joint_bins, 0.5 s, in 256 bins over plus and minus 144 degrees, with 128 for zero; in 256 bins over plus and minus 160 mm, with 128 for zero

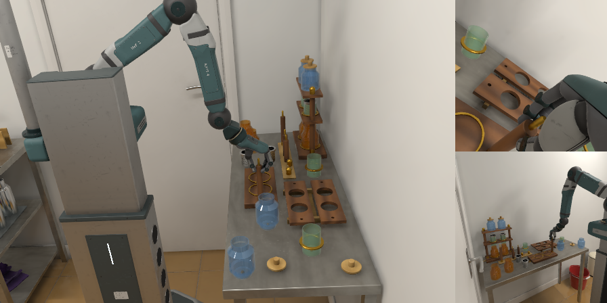R joints 87 48 125 -30 9, 106 -473 152, 9 -1 -100, -7 -100 0, 12, tips 11 33 124, 24 60 126, 6 60 125. Torso joints 781. Base. Camera -1188 -505 847, 90 9 -43, 6 -99 -9

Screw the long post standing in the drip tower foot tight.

129 130 130 120 147 0 129 129 127 128 127 128 128 127 128 128 128 128 128
